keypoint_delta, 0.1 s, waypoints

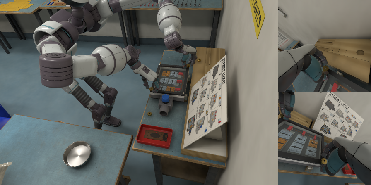R -28 853 869, 0 100 0, 83 0 -55, 31, tips 21 32 153, 34 83 154, 9 83 154. L 224 852 1061, 0 100 0, -80 0 -60, 30, tips 22 -33 153, 33 -84 155, 9 -84 154. Base. Camera 1769, -8 71 70, 99 12 0

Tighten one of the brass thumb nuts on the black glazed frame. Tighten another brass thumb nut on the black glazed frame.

R500499501510500493491500506t500505500i500495500m500492500 L500500500510499509488499492t500495500i500510500m500508500 B500500500
